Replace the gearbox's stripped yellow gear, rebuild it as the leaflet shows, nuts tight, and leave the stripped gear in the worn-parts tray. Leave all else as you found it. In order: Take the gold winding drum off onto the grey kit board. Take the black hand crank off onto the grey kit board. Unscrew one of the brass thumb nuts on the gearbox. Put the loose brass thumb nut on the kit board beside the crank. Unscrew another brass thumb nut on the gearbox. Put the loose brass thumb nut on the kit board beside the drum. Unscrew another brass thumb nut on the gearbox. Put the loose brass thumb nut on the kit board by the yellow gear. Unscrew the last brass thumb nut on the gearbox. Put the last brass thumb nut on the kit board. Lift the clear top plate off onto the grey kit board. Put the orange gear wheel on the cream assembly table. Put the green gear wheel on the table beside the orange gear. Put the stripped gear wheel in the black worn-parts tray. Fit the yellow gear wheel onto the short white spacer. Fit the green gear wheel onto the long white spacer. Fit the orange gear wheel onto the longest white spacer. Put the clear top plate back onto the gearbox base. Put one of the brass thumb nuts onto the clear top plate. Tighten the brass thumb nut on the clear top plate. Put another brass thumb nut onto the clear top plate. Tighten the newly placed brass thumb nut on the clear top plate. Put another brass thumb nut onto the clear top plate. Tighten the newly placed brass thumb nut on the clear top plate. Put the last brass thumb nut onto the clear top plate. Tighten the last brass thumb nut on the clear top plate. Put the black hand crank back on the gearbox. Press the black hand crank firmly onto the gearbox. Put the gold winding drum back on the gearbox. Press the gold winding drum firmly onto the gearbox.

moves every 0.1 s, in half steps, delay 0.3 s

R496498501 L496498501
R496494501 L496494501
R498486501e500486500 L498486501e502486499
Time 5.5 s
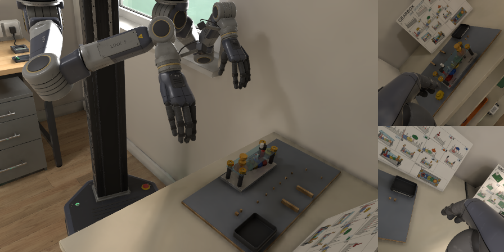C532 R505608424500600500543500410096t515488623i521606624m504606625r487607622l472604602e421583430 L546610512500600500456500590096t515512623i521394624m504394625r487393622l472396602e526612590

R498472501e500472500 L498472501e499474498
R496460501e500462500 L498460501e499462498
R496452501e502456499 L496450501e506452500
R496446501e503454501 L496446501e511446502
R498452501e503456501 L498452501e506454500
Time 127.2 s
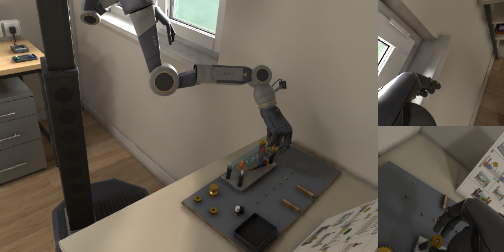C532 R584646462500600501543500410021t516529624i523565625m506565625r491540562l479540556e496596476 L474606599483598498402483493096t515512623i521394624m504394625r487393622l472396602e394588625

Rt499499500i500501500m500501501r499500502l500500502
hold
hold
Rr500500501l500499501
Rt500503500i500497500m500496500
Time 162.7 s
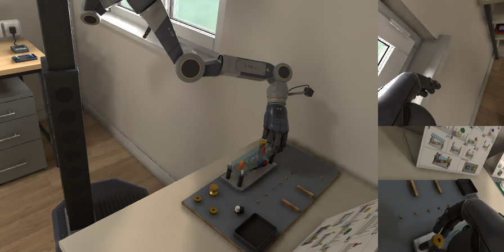C532 R584646462501600500493500400016t516532624i523563625m506563625r490540565l479539558e507589482 L474605599483598499402483492096t515512623i521394624m504394625r487393622l472396602e394588625

R497492497500392500500t499508498m500497499l500501498
R499494496500394500500t498510497i500497499m500496498r500500497l501501498e430524470
R501496496499396498500t499511497i499496499m500495498l500501498e447510453
R501498496501426497500t499511497m500494498r500501498l500501498
R499500496501470497500r499501498
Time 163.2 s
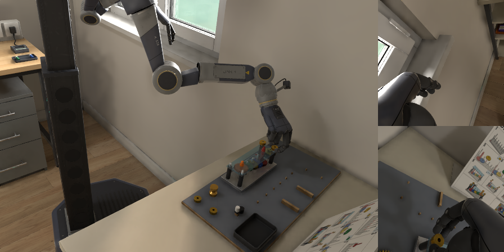C532 R584645462499600500568501427015t517533624i523562625m506564625r490540560l479540554e486600475 L474605599483598498402483493096t515512623i521394624m504394625r487393622l472396602e394588625

R499502498t499512496l500501498
Ri500497499m499495498r500501499
R499500498r500501499
hold
Rm500494498r500501499
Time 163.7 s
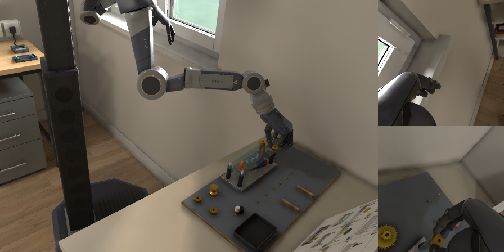C532 R584645462500600500592500461014t516533624i523561625m507563625r490541557l478541551e481601471 L474605599483598498402483493096t515512623i521394624m504394625r487393622l472396602e394588625

R499490498t500514495i499496498m500493497
R501478497
R519470506500502500500t500515496i499495499m500492497
R540472517500504500500m500491497
R565488527500508500500
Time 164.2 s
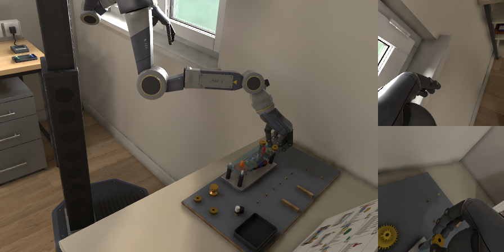C532 R584644462500600500592500461014t516534623i523561624m506564625r490543556l478542551e482601471 L474605599483598499402483493096t515512623i521394624m504394625r487393622l472396602e394588625

R581512536500510500500
R569546530499510498500
R538578516499510498500
R513586506499508498500
R501572502501506497500
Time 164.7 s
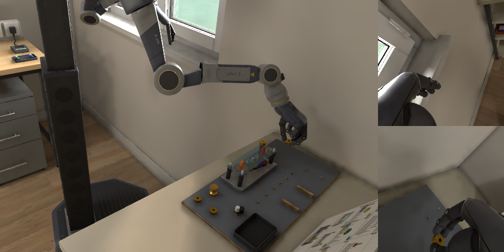C532 R600643468500600500590500456013t516535624i523561625m506565626r490543556l478542551e499593471 L474605599483598499402483493096t515512623i521394624m504394625r487393622l472396602e394588625

R496548499
R496528499
R498512501
hold
hold
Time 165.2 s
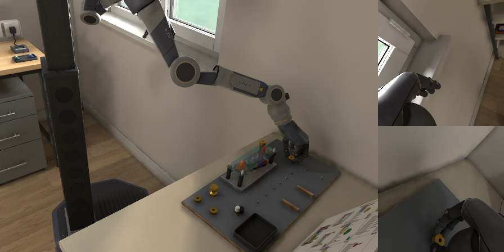C532 R603661470500600501587500451013t516535624i523560625m506565626r490543556l478542551e504591474 L474605599483598499402483493096t515512623i521394624m504394625r487393622l472396602e394588625

Rt499509497i500497499m500493497
Rt500502500i500499500m500498500
Rt500499500i500501500m500501500
Rt500498500i500503500m500503500
Rt500497500i500504500m500504500
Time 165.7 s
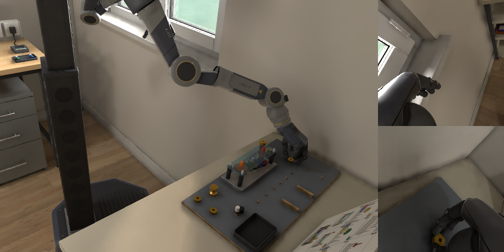C532 R604662470501600500587500451014t516534624i524560625m506564625r490543556l478542551e504591474 L474605599483598499402483493096t515512623i521394624m504394625r487393622l472396602e394588625

R497500499t500497500i500504500m500504500
Rt500496500m500502500r500500501l500500501
Rt500496500l500499501
Rr500499501
Rt500499500
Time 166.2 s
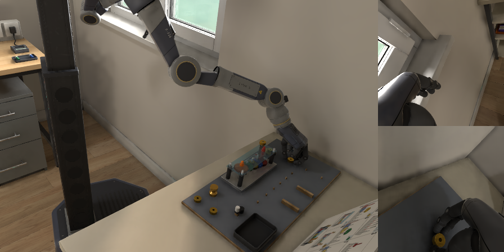C532 R603662470501600501587500451022t516530624i523565625m506569626r490543556l478542551e504591474 L474605599483598499402483493096t515512623i521394624m504394625r487393622l472396602e394588625

R498494501
R497478499
R497458499500502500500m500499500r500500503l501499503e496502489
R496436499500506500500t500499500i500501500r500499504
R485420499500510500500m500498500
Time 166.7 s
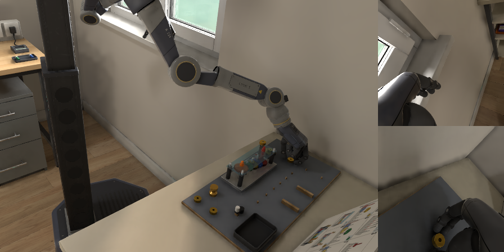C532 R603661470501600501587500451025t516528624i524566625m506569626r490542557l478541552e503591474 L474605599483598499402483493096t515512623i521394624m504394625r487393622l472396602e394588625

R458420501500512500500m500499500r500498504l500499505
R430434500501514502500
R410460499501514502500r500499503
R404484499500514500500
R417500501498514501500r500500502
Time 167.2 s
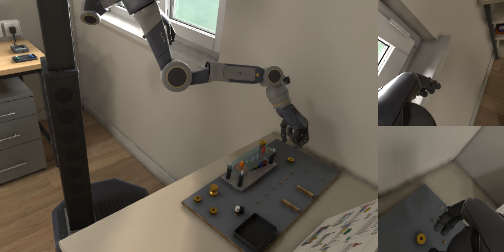C532 R595642470501600501582500442025t516527624i524567625m506567626r491539563l479539558e494596472 L474605599483598499402483493096t515512623i521394624m504394625r487393622l472396602e394588625

R439506501499512503500r500501501l500500501
R468510499r500501501
R489512498501502502500t499500500
R496508499
hold
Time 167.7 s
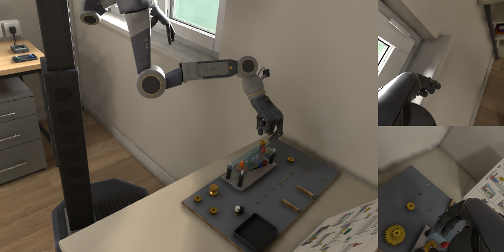C532 R576641470501600500575500434025t516527624i524567625m506567626r491540565l478539560e478603477 L474605599483598499402483493096t515512623i521394624m504394625r487393622l472396602e394588625

hold
R497508499500502500500t500501500m500499500
R499520498t501503499m500498499
R499520498t501509498i500497499m500496498r499500498l501501498
R497516499t500503500i500497500m500496500r500500501l501500500
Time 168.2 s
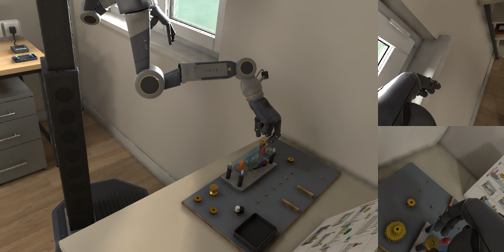C532 R576643470500600500575500433025t515527624i524567625m506567625r491540566l478539560e478603477 L474605599483598499402483493096t515512623i521394624m504394625r487393622l472396602e394588625

Rt500502501i500497501m500496501r500500501
R497504499t500496501m500497501l500500501
R499502498500498500500i500496500m500497500
R500500500500492500500t500505499i500499499m500498499r500500499l500500499
R500498500500462500500t501511497i500497498m500496498r500500497l500500497e483504489
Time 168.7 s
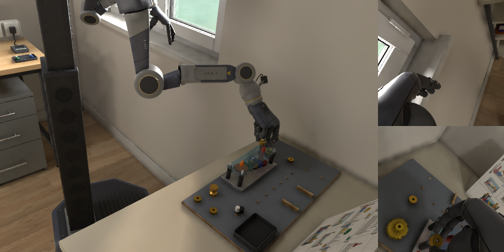C532 R576646470500600500574500433019t515529625i524564626m506562626r490540566l479539560e478603477 L474605599483598498402483493096t515512623i521394624m504394625r487393622l472396602e394588625

R499496498500430500500t501509498i500499499m500498498l501500497
R499494496499416498500m500497499r500500497
R501494497501414497500t499508498i499498500m500496499r500500497l501501497
R501494497502414499500t498510497i499496499e508490465
R502496499500410500500t498511497i499495499m500495498r500500497
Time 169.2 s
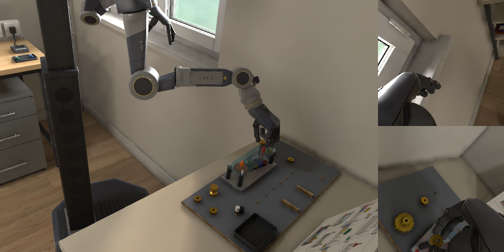C532 R576646470499600500596501472015t517531624i524562624m506561624r490540563l479539557e473604475 L474605599483598499402483492096t515512623i521394624m504394625r487393622l472396602e394588625

R499496498499406498500t498514496i499495498m499494497r500500497l500500498
R499496498502400499500t498516495i499494498m499493497l500500498
R499496498502396499500t499514496i499495499m500494498
R499496498502426499500t499506498i500498499m500497499
R500498500t500499500i500499500m501500500r500500501l500500501
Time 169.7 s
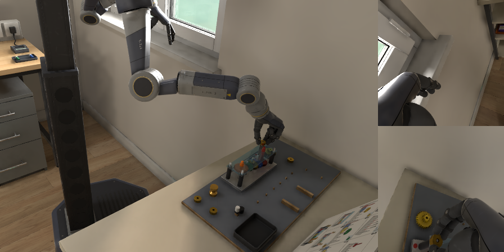C532 R576646470499600499582501557014t516532624i523561624m506560625r491540559l479540553e481599463 L474605599483598498402483493096t515512623i521394624m504394625r487393622l472396602e394588625

R498498501500526500500t500497500i500501500m500502500
R498496501500576500500t499497500i500503500m500503500
R498496501500602500500i500502500
R501494502500606500500t500499500
R501496502499602498500m500503500r500500502l500500502e466526576
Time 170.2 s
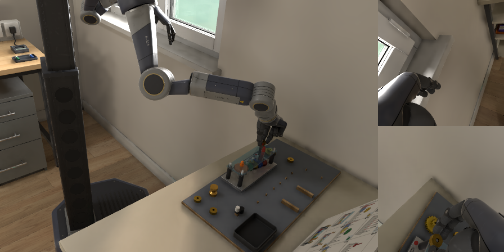C532 R576646470500600500579500561019t517529624i523563625m506562625r491540559l479540554e481598462 L474605599483598499402483492096t515512623i521394624m504394625r487393622l472396602e394588625

R500498500499598498500t499500500i500501500l501499503e483518575
R499500498500596500500t499500500e500508558
R499500498498594501500r500500502l500499502e516500545
R498502501498588501500t499500500i500498500m500496500r499500505l500500503
R496502501497554499500t500504499i500500501m500499500r499500504e522496520
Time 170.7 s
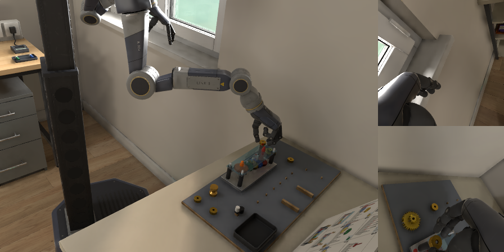C532 R576645469500600501595500470023t516527624i523565625m506566625r491540561l479539556e474604480 L474605599483598499402483492096t515512623i521394624m504394625r487393622l472396602e395588625

R496502501498518501500t500509498i500498500m500497499r499501501l500501500
Rt501515496i499495498m500495498r500500497l500500497
R497498499500492500500t501516496i499493498m500494498r500500497l501500497
R501496497500458500500t501515496m500495498r500500497l501501498e484502487
R503496497500424500500m500495498r500500497l501501498e479502472
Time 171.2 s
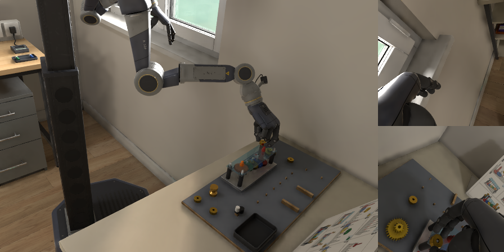C532 R576646470500600500575500433016t515531623i523563625m506562624r490540564l479540558e477604485 L474605599483598498402483493096t515512623i521394624m504394625r487393622l472396602e394588625

R503496497500410500500i499494499m500494498l500500498
R503496497499410498500t501515495r500501497l500500498
R503496497501410497500i499494498r500501497l500500498
R502496499502408499500m499495498l500501498e532490459
R502496499502406499500
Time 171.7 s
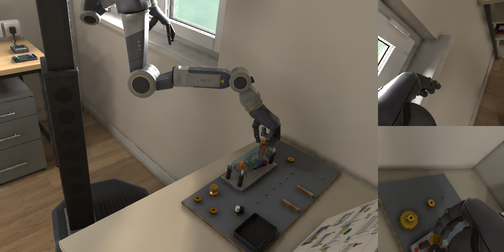C532 R576646470499600500600501491014t516532624i523562625m506561624r490540560l479540554e474604480 L474605599483598499402483493096t515512623i521394624m504394625r487393622l472396602e394588625

R500496500502400499500t500515495r500501498l500501498
R500498500501398497500t500512497i500496499m500497499r500501499l500501499
R500498500501432497500t500504499i500498500m500499500l501500500
R500500500502480499500t500499500i500501500m500501500r500499501l500499501
R499498503502536499500t499498500i499502500m500502500
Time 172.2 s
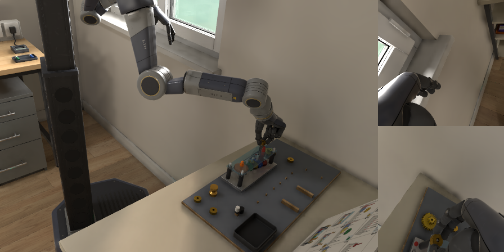C532 R576646470500600499568501573014t516532624i523562625m506561624r490541557l478541551e487598467 L474605599483598499402483493096t515512623i521394624m504394625r487393622l472396602e395588625

R498496501500584500500t499498500
R498496501500602500500i500501500m500502500
R499496503499604498500
R501496502499600498500e464514558
R502496499499596498500e485508557
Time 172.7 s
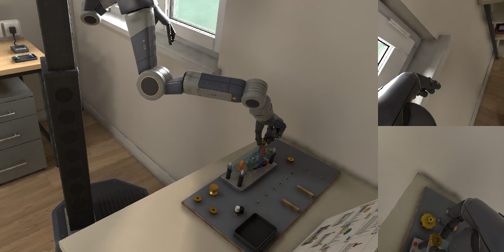C532 R576646469499600500592501540019t516529624i523564625m506563624r490540557l478540552e479602474 L474605599483598499402483492096t515512623i521394624m504394625r487393622l472396602e395588625

R502500499500596500500e501502549
R498502501500596500500e515498546
R497504503498584501500t501502499
R497502503497546499500
R498498501497514499500t500501500m500501500r500500501l501500501
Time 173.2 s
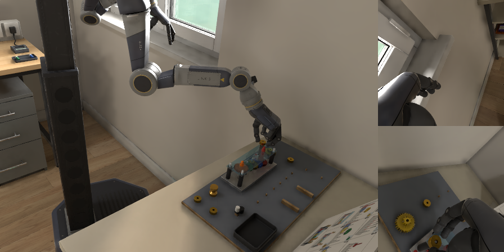C532 R576646469500600501586500450021t515528624i523564625m506564624r490540558l478540552e475604488 L474605599483598499402483493096t515512623i521394624m504394625r487393622l472396602e395588625

R497500499
Rr500500501
Rt499503500i501497500m501497501r500500508l500499507
Ri500499500m501500501r500500507l500499506
R498500501501498502500t500507498i500497499m500498499r500501503l500500503
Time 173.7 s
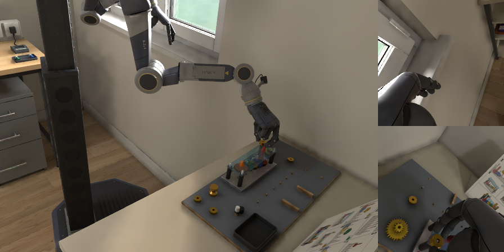C532 R576646470501600500574499433020t516529624i523564625m506565624r490540559l479540553e477604490 L474605599483598499402483493096t515512623i521394624m504394625r487393622l472396602e394588625

Rt501512497i499496499m500497498r500500497l501500497
R499498496500488500500t501512497i499496499m500496498l501501497
R501496496500452500500t501512497i499495499m500495499r500500497
R502496495500420500500i499494499r500500497l500500498e480504469
R502494495501408497500t500512496i500494498l500500498e488502455
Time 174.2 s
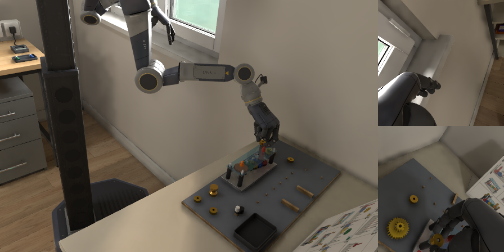C532 R576646470500600500577500436015t516532624i523562625m506562624r491540562l479540556e477604489 L474605599483598498402483493096t515512623i521394624m504394625r487393622l472396602e394588625

R503494497501408497500r499500497l500500498e504496454
R504496499501406497500t499513496l500501498e521490446
R502496499501400497500r500501498l500501498
R499496498502394499500i499496499
R499498498502392499500r500501499l500501499e570466436
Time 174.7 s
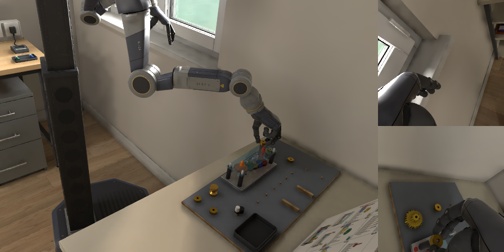C532 R576646470499600500599501514014t516531624i524561624m506561624r490540558l479540553e476603478 L474605599483598498402483493096t515512623i521394624m504394625r487393622l472396602e394588625

R499498498501412497500t500507498i499497499m500498499
R499498498501456497500t500501500i500499500m500499500r500500501l500500501
R498500501502508499500t500498500i500501500m500501500r500499501l500499501
R498498501500562500500t499497500i500502500m500503500
R498496501500596500500
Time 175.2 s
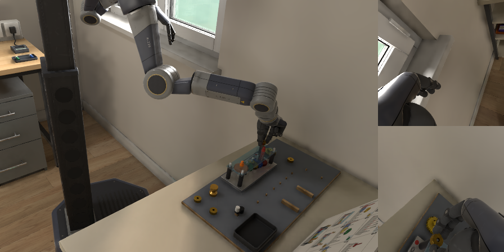C532 R576646470500600500560500580015t517532624i524562625m506562625r490541557l478542552e489597466 L474605599483598499402483492096t515512623i521394624m504394625r487393622l472396602e395588625

R499494503500604500500
R501496502499602498500e456518561
R503496501499596498500i500501500m500501500r500500503l501499502e473512561
R502498499500592500500t500499500e491504550
R499500498498594501500r500500503l501499502e506500545
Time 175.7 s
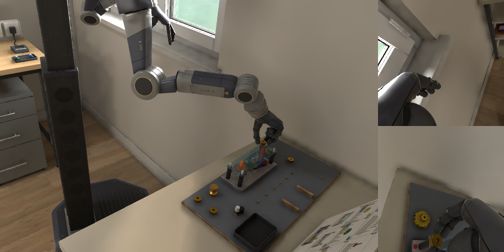C532 R576646470500600500599500512021t516528624i524564625m506564625r490540558l478541553e476604479 L474605599483598499402483493096t515512623i521394624m504394625r487393622l472396602e394588625

R497502499498594501500t499500500r500500504l500499504e520496544
R496502501497568499500t499502500r500500505l500499505
R498502505498530501500t500506499i500498500m500498500r500500503l500500503
Rt501511497i499496499m500496499r500501499l500501499
R498500501500498500500t501514496i499494498m500494498r500500497l501501497
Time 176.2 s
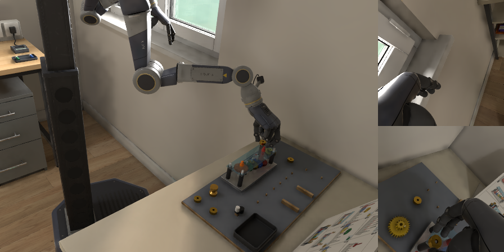C532 R576646469501600500576500435023t515527624i524565625m506565625r490540564l478539558e477604490 L474605599483598499402483493096t515512623i521394624m504394625r487393622l472396602e395588625

R499498498500472500500i499496499
R501496496500436500500i500496499r500500497l501501498e481504477
R503494497500414500500r500500497l500500498e484504461
R503494497499408498500l500500498e497500456
R504494499501406497500t500512497i499496499m500497499r500500497l500500498e510494452
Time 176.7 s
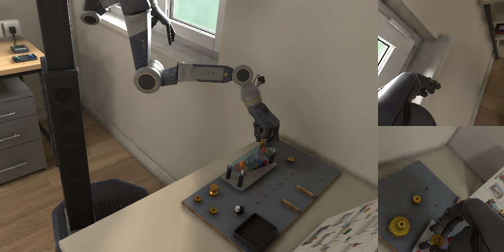C532 R576646470499600500588500452015t516532623i523562624m506562624r490540562l479540556e475604488 L474605599483598498402483493096t515512623i521394624m504394625r487393622l472396602e394588625

R502494499502402499500l500501498e528488443
R501496497502398499500l500501498
R499498498501394497500r499501498l500501498
R499498498501394497500t500510497r500501499
R499498498502428499500t500504499i500498500m500499500l501500500
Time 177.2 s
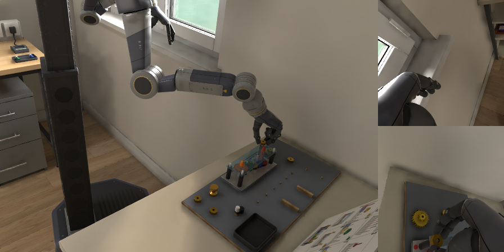C532 R576646470499600500592501540015t516532624i523562625m506562624r491540558l479541552e480602475 L474605599483598499402483493096t515512623i521394624m504394625r487393622l472396602e394588625

R498500501502476499500t500499500i500501500m500501500r500499501l500499501
R498498501502532499500t499498500i500502500m500502500r500499501
R498496501500580500500l500500501
R499496503500600500500
R499496504500604500500
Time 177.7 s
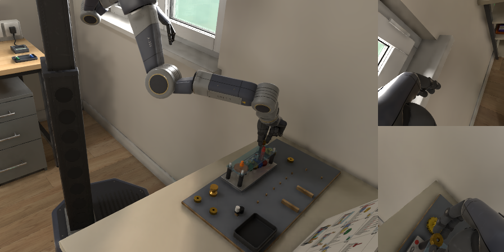C532 R576646469500600500569500573018t516530624i523564625m506563624r490540558l478540552e487598469 L475605599483598499402483493096t515512623i521394624m504394625r487393622l472396602e394588625

R501496502499600498500i500499500e462516559
R504494499499594498500e481508558
R502498499500592500500t501501500e496502546
R498502501498594501500e509498543
R496504501497588499500e521496546
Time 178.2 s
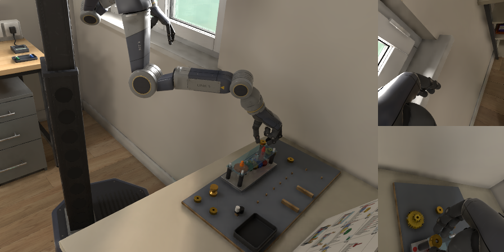C532 R576646470500600501599500487020t515529624i523564625m506564624r491540558l478541553e474604484 L474605599483598499402483493096t515512623i521394624m504394625r487393622l472396602e394588625

R496502501497554499500t501502499
hold
R497500499500504500500
hold
hold
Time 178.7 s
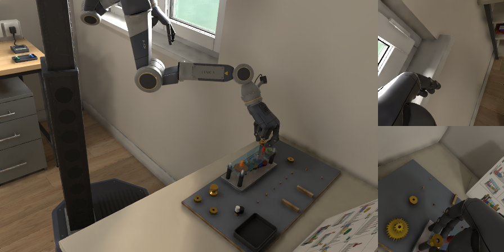C532 R576646470501600500574499433019t516529624i523563625m506564624r491540558l478541553e477604492 L474606599483598498402483493096t515512623i521394624m504394625r487393622l472396602e395588625

R500500500501498502500t499498501i500498501m500498502r500500508l500498507
R501500502t499501500i500500501m500501501
Rt500507499i500497499m500498499r499501504l500499504
R498498501500492500500t501515497i499494498m499494498r499501498l501501498
R499496498500458500500t501514497i499493498m499494498r500500497
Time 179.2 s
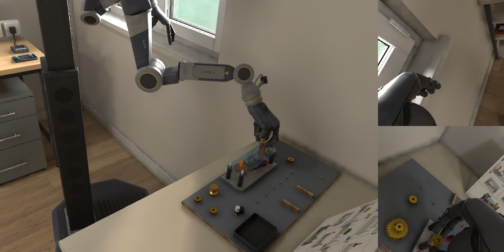C532 R576646470500600500574500433019t515528624i523563626m507563625r491540564l478539558e477604492 L474605599483598499402483493096t515512623i521394624m504394625r487393622l472396602e394588625

R501494496500424500500r500500497e479504467
R501494496499410498500m500495498r500500497l500500498e487502454
R503496497501408497500l500500498e502498454
R504496499501406497500t499512496r500501497l500500498e519494448
R501494497501402497500t498511497i500496499m500497499r500501497l500501498
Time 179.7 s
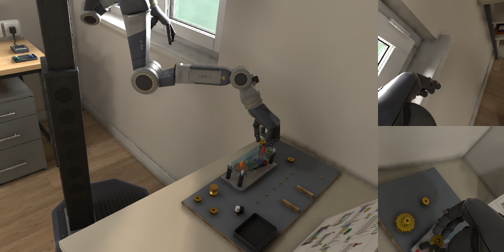C532 R576646470499600500597501475014t517532624i523561625m506561625r490540561l479540556e474604486 L474605599483598498402483493096t515512623i521394624m504394625r487393622l472396602e394588625

R499496498500398500500t498509497i500498499m501498499l500501498e552480445
R499498498500394500500t498508498r500501498l500501498
R499498496502406499500t499505499m500499500
R499498498504446499500t500501500i500499500m499499500r500500501l500500501
R500500500502498499500t500499500i500501500m499500500
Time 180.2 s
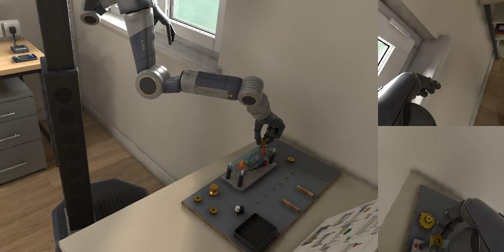C532 R576646470499600499577501564015t516531624i524561625m506561625r490541557l478541552e485600472 L474605599483598499402483493096t515512623i521394624m504394625r487393622l472396602e394588625

R497498499500554500500t500498500i500502500m500502500
R497496499500592500500t500497500i500503500m500504500
R499494503500604500500m500503500
R501496504500602500500t500499500e451520558
R501498502499596498500t499500500i500502500m500501500r500499503l501498503e468512559
